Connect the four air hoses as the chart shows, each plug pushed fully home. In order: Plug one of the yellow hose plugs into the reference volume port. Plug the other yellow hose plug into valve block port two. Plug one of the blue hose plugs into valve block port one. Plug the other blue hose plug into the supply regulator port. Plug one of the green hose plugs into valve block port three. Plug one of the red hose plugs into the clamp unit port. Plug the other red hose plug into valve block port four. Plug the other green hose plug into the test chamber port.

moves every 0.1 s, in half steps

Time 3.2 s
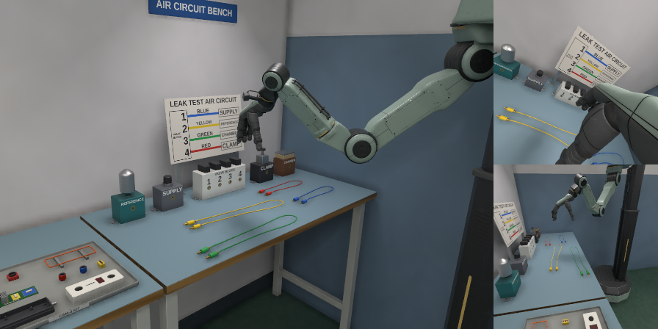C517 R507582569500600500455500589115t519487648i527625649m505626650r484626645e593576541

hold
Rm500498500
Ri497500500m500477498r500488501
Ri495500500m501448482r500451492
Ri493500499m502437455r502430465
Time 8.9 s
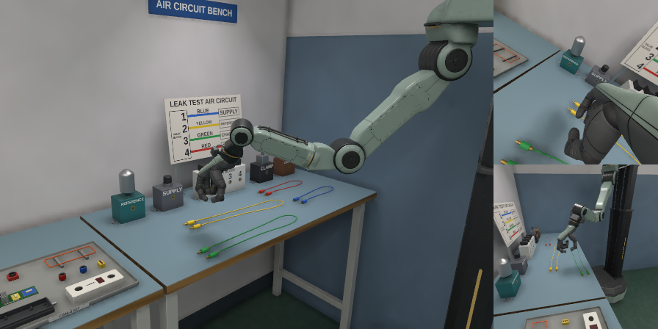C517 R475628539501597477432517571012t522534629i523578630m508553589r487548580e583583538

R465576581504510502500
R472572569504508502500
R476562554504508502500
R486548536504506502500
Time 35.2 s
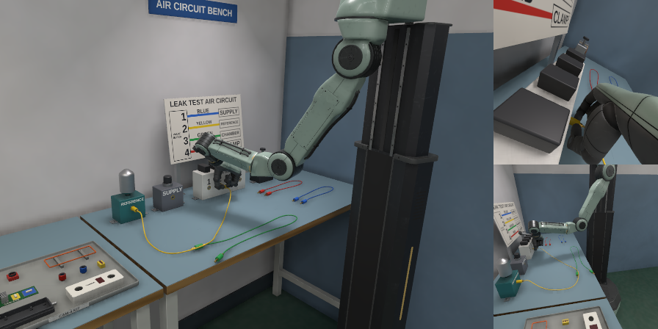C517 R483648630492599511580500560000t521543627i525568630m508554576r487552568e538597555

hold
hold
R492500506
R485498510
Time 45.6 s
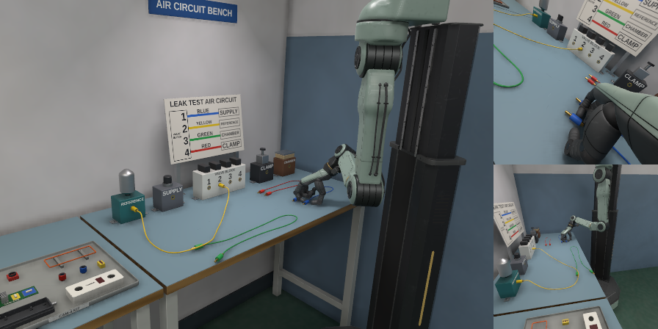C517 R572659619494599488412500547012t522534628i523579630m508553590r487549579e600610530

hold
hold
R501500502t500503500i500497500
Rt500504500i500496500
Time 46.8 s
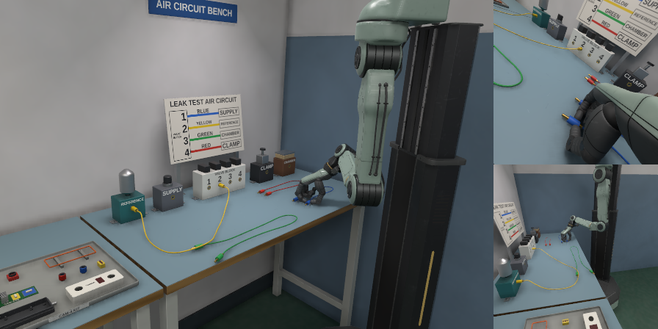C517 R572659619494599488412500547002t522540628i524569630m508553589r487549579e600610531

Rt504527484i505476483m500500496
Rt505528482i506475482m500500496r500500496
Rt505528483i506474483m500500496r500500497
Rm500500496r500500497
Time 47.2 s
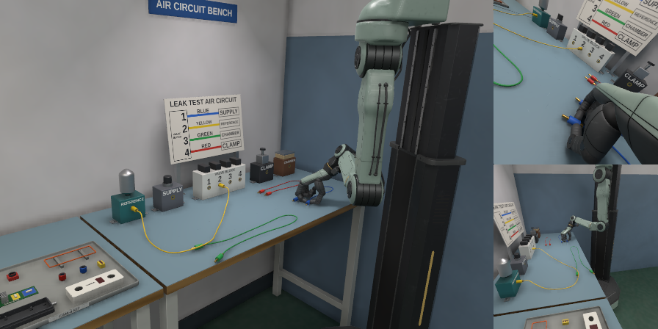C517 R572659619494599488412500547000t522543627i525568629m508553584r487549574e600610531

Rm500500496r500500497
R500498500i506474482m500500496r500501497
R500490500
R497478499i506474481m500500497r500501497
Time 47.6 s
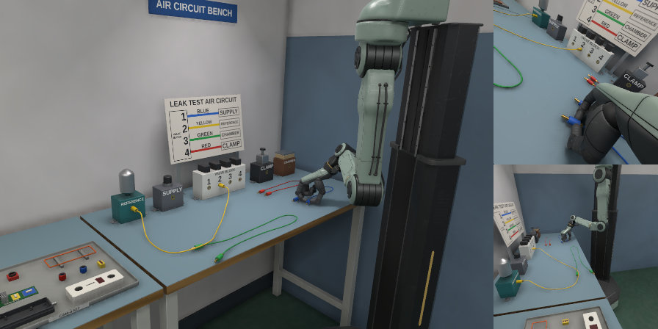C517 R572657619494599488412500547000t521543627i525568630m508553579r487550571e600610531

R486460500499506498500
R468444500498514497500m500501497r500501497
R450448497496526498500
R437460496496536498500
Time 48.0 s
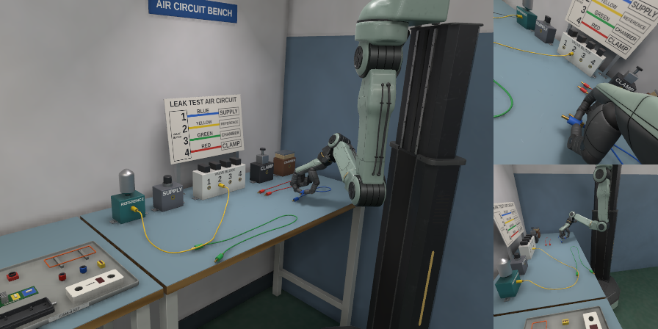C517 R564647619494599487420503559000t521543627i525568630m508554576r487551568e601610530

R432468495496542498500
R429474495496542498500
R431482494496540501500
R431486494497540502500
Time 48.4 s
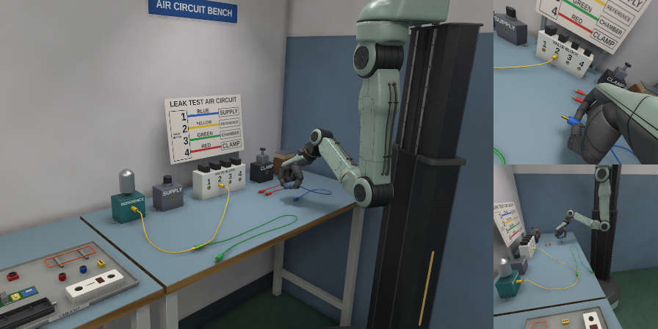C517 R548641617492599486442507581000t521543627i525568630m508554576r487551568e605610528

R430488492497540502500
R430490492497540502500
R428494490499542503500
R427496491499542503500
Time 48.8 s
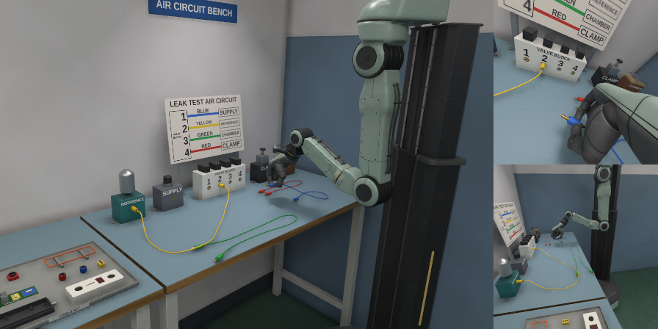C517 R532640616487598488470508595000t521543627i525568630m508554576r487551568e606610532

R426496490499542506500
R425498488499544506500
R423500486501544504500
R419502487502548506500
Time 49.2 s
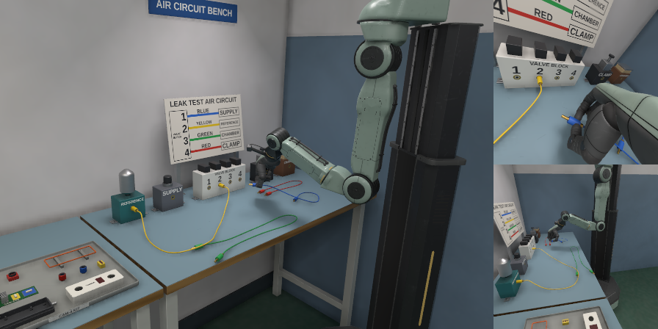C517 R515639613480598494503507600000t521543627i525568630m508554576r487551568e599610541

R415506487502552506500
R412508487503554505500
R410510488505554504500
R414512490505554504500
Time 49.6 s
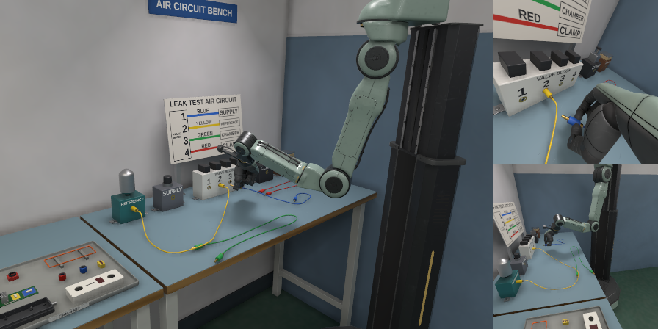C517 R495642611477597507543504590000t521543627i525568630m508554576r487551568e580608548

R425516495505550504500
R433518501506544501500
R448516506503530501500
R467514508501512502500t507528483r500501500
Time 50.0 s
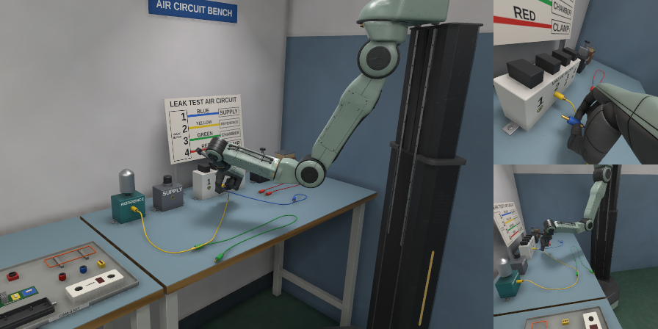C517 R482645612479596517567502575000t521543627i525568630m508554576r487551568e560601552

R486510507
R498504504500500500500
hold
hold
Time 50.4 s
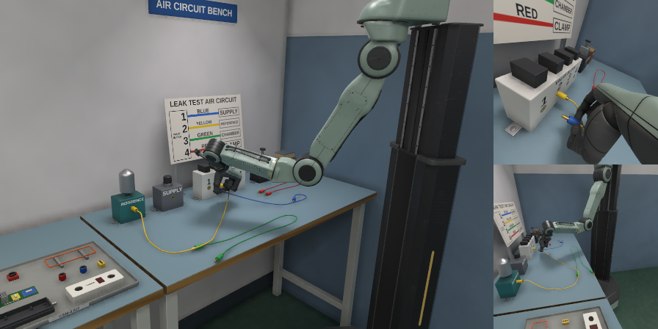C517 R481646613479596517567501574000t522543627i525568630m508554576r487552568e557600553

hold
hold
hold
R486502507495508496500
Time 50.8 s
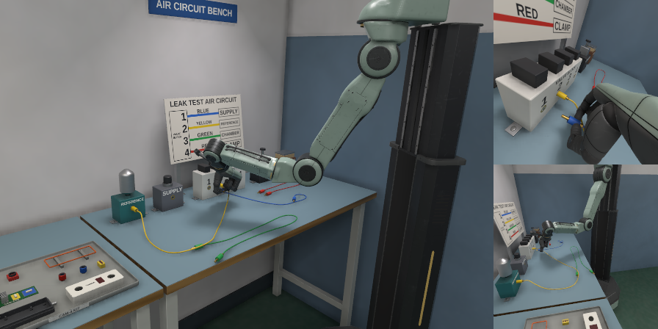C517 R481647613480597516567502574000t522543627i525568630m508554576r487552568e558600553

R472506516491518489500
R467508519490520485500
R470506520490518485500
R478500517493512493500
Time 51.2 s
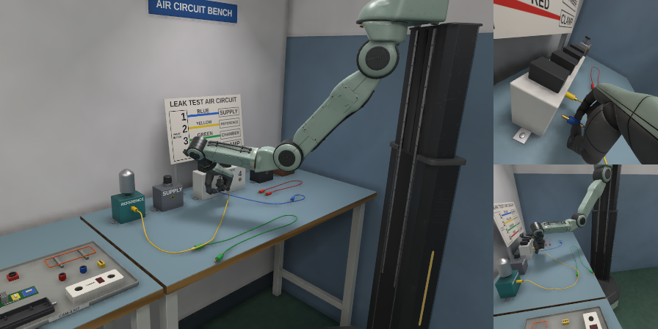C517 R474648617491599511577500564000t522543627i525568630m508554576r487552568e542590559

R486498514
R491498511
R491498508
R491500508
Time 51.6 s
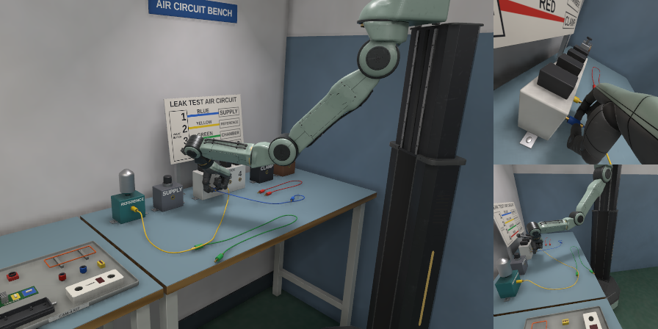C517 R472648620491599511578500563000t522543627i525568630m508554576r487552568e537586562

R491500508
hold
R495498503
hold
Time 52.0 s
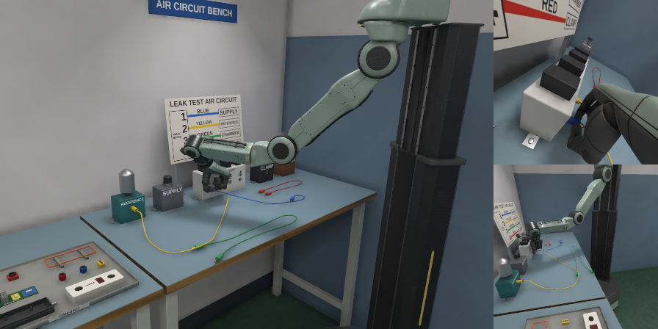C517 R472648620491599511578500563000t522543627i525569630m508554576r487552568e536585563

hold
R490500507
R483498511
R477496513
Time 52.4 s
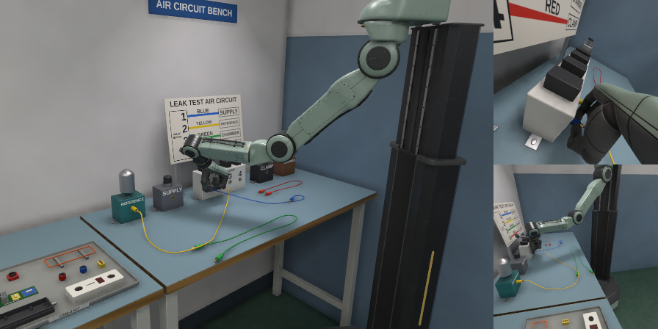C517 R471648621491599511578500563000t521543627i525569630m508554576r487552568e535583563

R476498511
R473496513t505527483
R470494516
R471496514
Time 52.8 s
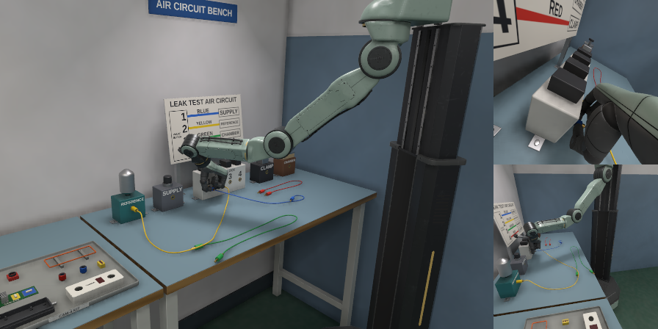C517 R469648622492599511578500562000t517545627i524570630m508554576r487552568e532580565

hold
hold
hold
R472496512
R468496514
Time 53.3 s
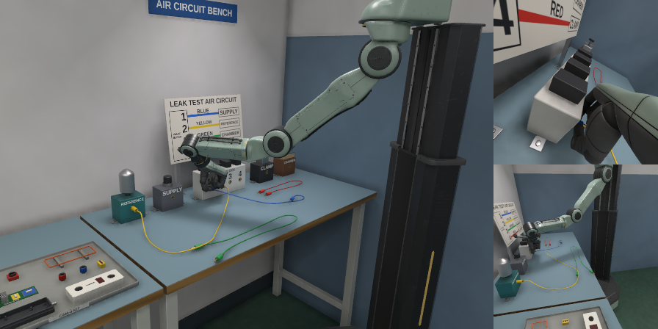C517 R469648622491599511579500562000t517545626i524571630m508554576r487552568e532580565

R470498516
R470498516
hold
R474498508
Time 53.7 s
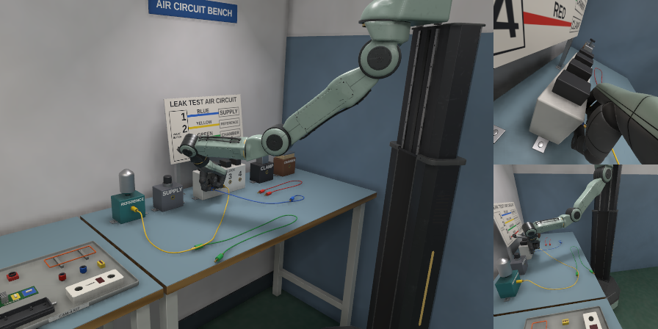C517 R468648623491599511579500562000t516546626i524571630m508554576r487552568e530578566

hold
hold
R469498511
R468498514
R475498512
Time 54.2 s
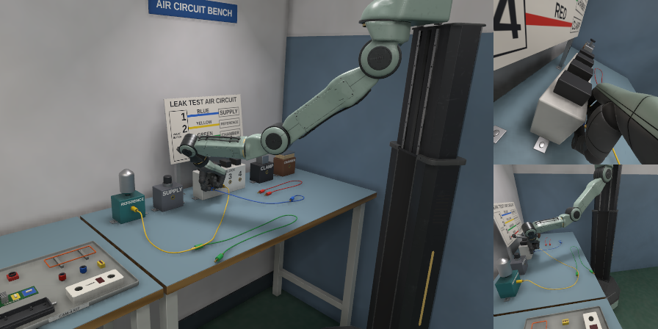C517 R468648624491599511579500562000t515546626i524571630m508554576r487552568e530577566

R482498509
R495500503
R505500497
R505500497
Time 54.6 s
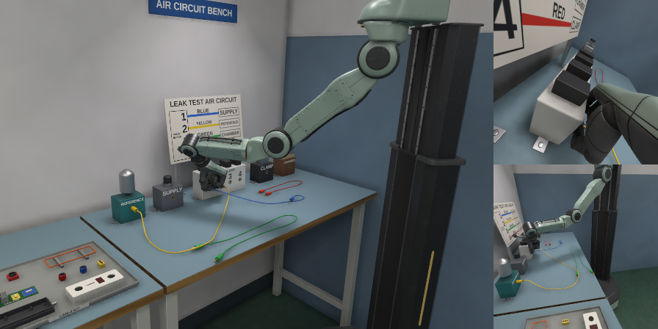C517 R468648623490599511578501562000t517545627i525570630m508554576r487552568e533581565

hold
hold
R502502496t506520488i504478486
R504502495t502507496i501492496
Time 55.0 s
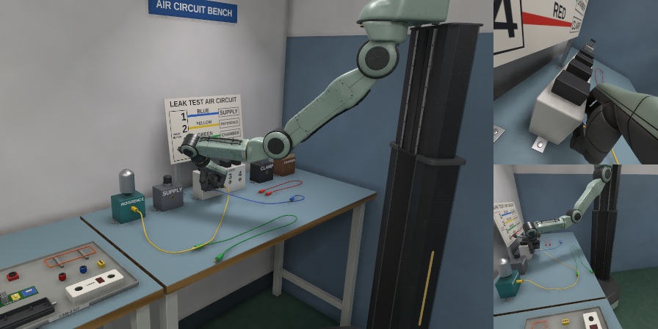C517 R468648623491599511578500563000t518545627i525570630m508554576r487552568e533581565

Rt500499500i500499500
R506502494i500501500
hold
R506500494t500500499
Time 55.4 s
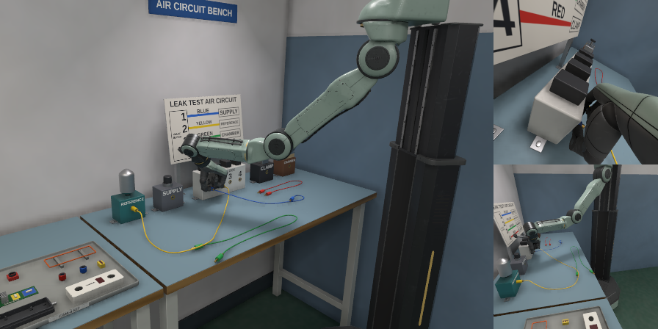C517 R469648623491599511578500563001t518543627i525572631m508554576r487552568e533582564

R507492493t499498499i499502499
R511482491t501493501i499506499m500499504r500499503
R525470488t503492502i498508500m500499507r500499506
R546464486t504494502i499504501m500500507r500499506
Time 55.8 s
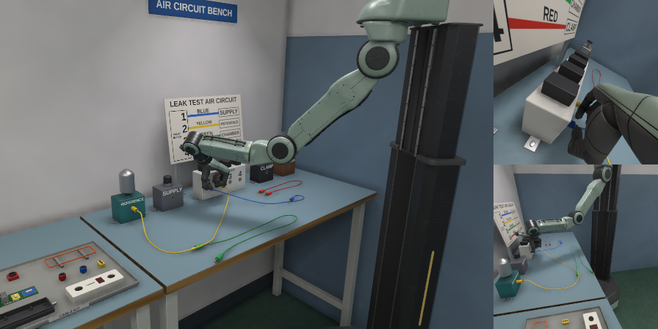C517 R472644621491599511578500563010t519537628i524578630m508553580r487551571e537586563

R557472491500490500500i500501500m500500507r500499507
R558482497500478500500m500500506r500499506
R559486502499472498500m500499505r500498505
R560488503497468499500
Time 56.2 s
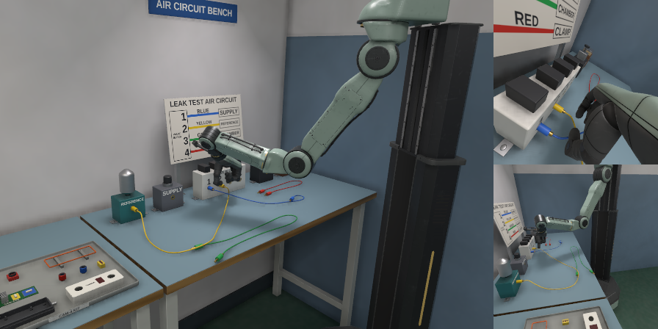C517 R485639619489599509568501573012t522534629i524579630m508553588r487549579e552597558

R565492507498462501500
R572494510498456501500m500500501
R577496511498452501500
R585500515497446502500
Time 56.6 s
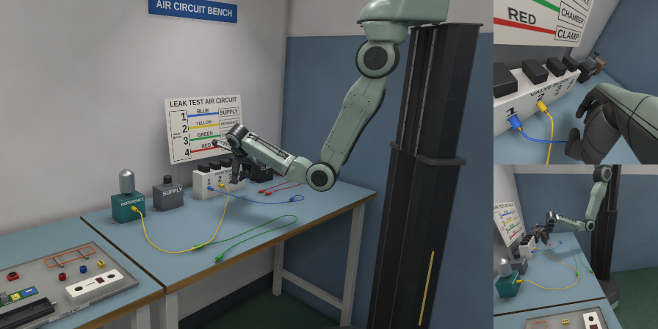C517 R500637621486599503540503591012t522534629i524579630m508552589r487548580e573606553

R589502518497442502500
R586504517497442499500
R578506515497446499500
R572506514497450499500
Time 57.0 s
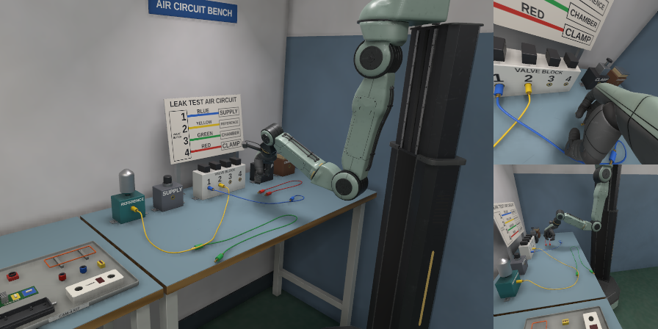C517 R519638624486599493498507600012t522534629i524579630m508552590r487548580e593610546

R568508515497450499500
R566508516497452499500
R563510515499452498500
R562510514499452498500
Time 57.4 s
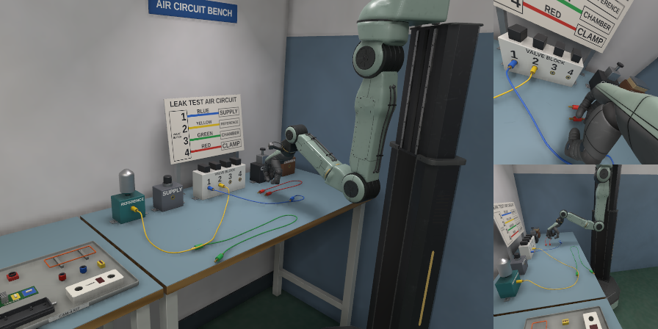C517 R534640627490599487461509592012t522534629i524579630m508552590r487548580e600610541

R562512514498450497500
R562514516498448497500
R562514516498446497500
R561518515497446495500
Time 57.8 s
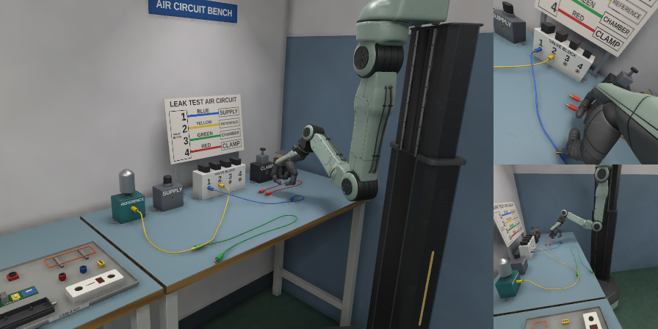C517 R548642630498598483429511569012t522534629i524579630m508552590r487548580e599610545

R558522514497444495500
R546522510498452497500
R528522505498472497500
R512516504499488498500
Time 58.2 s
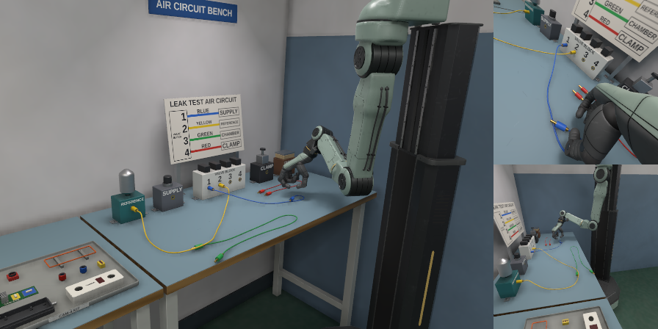C517 R558647632506598482410513542012t522534629i524579630m508552590r487548580e598610553

hold
R502502499
hold
R500500500
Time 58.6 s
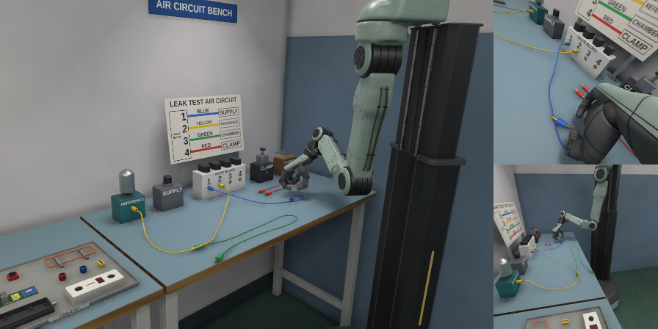C517 R559648633506598482410513541012t522534629i524579630m508552590r487548580e598610553

hold
hold
R492518488506500508500
R484534477509498518500
R488534479507498517500
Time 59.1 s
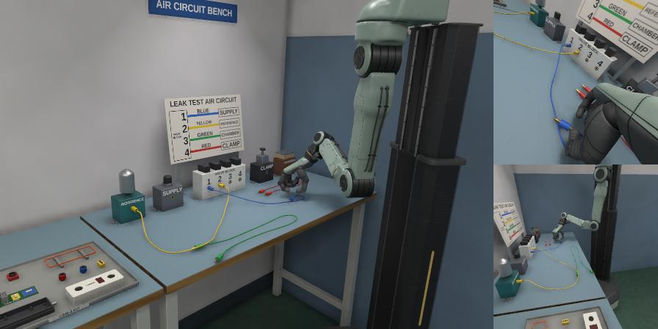C517 R556652630500599485409506540012t522534629i524579630m508552590r487548580e599610548

R494526487506500513500
R493518497
R489512502
R489510505
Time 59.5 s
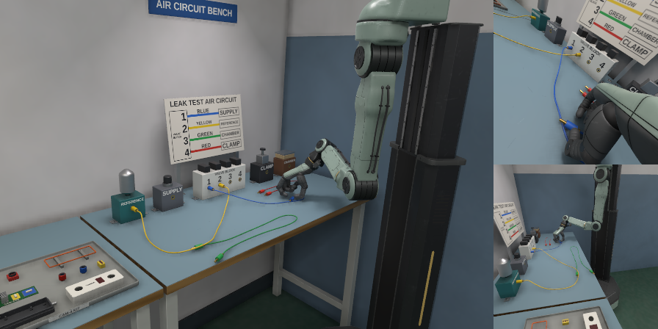C517 R554656629495599487409500540012t522534629i524579630m508552590r487548580e600610544

R491512504t501500500
R496510501
R498506501
hold
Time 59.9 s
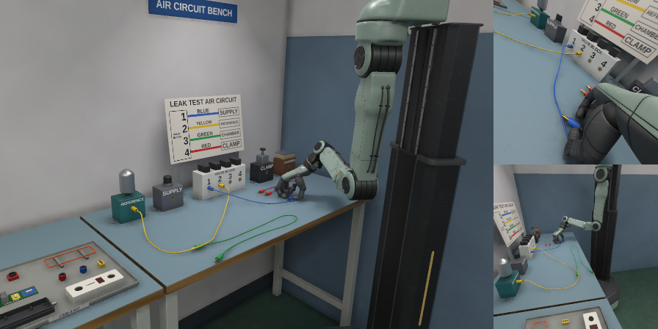C517 R553659630495599487408500540012t523534629i524579630m508552590r487548580e600610545

R500502500
hold
Rt499501500
Ri500499500
Rt499505500i500496500
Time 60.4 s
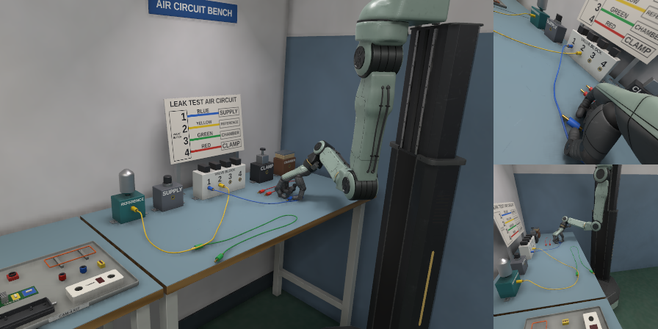C517 R553659630495599488409500540012t522534628i524578630m508552590r487548580e600610545

Rt500505500
Rt500499500i500496500
Ri500496500
Ri500496500
